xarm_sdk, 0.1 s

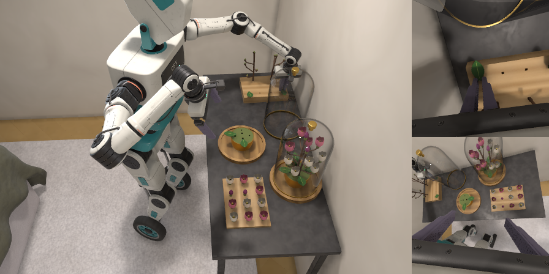R 385 -191 446, 21 37 -90, 18 -92 -34, 128. L 524 497 58, -11 22 -97, -91 -42 1, 10. Base. Camera 677 -1008 1336, -24 61 -75, 93 36 -1
right.set_servo_cartesian([384.8, -190.9, 446.1, -159.4, -15.1, 5.6])
right.set_gripper_position(850)
left.set_servo_cartesian([524.0, 496.9, 58.2, 179.7, 14.2, -65.0])
left.set_gripper_position(68)
base.move(0.0, 0.0, 0.0)

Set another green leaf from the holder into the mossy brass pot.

left.set_servo_cartesian([523.5, 496.1, 64.2, 179.7, 14.1, -65.0])
left.set_gripper_position(58)
